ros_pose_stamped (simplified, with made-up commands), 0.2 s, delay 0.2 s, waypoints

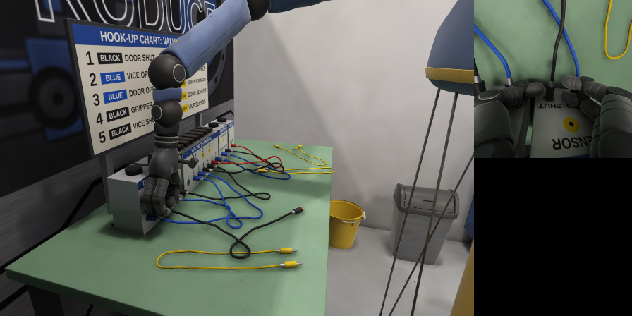R 843 -104 890, 7 14 -99, 26 95 15, 28, tips 0 -26 158, 15 24 160, -15 25 160. Base. Camera 673 595 1287, -3 -94 -33, -100 3 0
pose: {position: {x: 0.8435, y: -0.1036, z: 0.8897}, orientation: {x: 0.135, y: 0.988, z: 0.073, w: 0.026}}
gripper: {position: 0.0279}
thumb: {thumb_x: 0.0000, thumb_y: -0.0258, thumb_z: 0.1576}
index: {index_x: 0.0152, index_y: 0.0244, index_z: 0.1600}
middle: {middle_x: -0.0152, middle_y: 0.0246, middle_z: 0.1600}
base: {forward: 0.0000, left: 0.0000, turn_left: 0.000}

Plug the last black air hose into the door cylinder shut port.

pose: {position: {x: 0.8400, y: -0.1088, z: 0.9035}, orientation: {x: 0.138, y: 0.987, z: 0.075, w: 0.024}}
gripper: {position: 0.0318}
thumb: {thumb_x: 0.0000, thumb_y: -0.0310, thumb_z: 0.1598}
index: {index_x: 0.0152, index_y: 0.0243, index_z: 0.1601}
middle: {middle_x: -0.0152, middle_y: 0.0254, middle_z: 0.1603}
base: {forward: 0.0000, left: -0.0002, turn_left: -0.001}
